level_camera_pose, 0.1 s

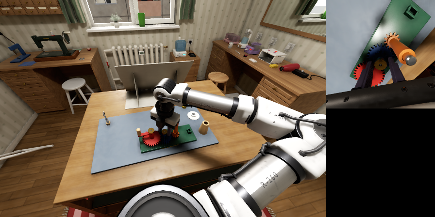R 7 462 330, 0 100 0, 86 0 -51, 36. Base. Head 0 44. Camera 542, 0 70 72, 100 0 0
R502616333500600500586500449036 B500500500 E500500

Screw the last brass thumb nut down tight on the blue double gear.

R502616333500600500600500491036
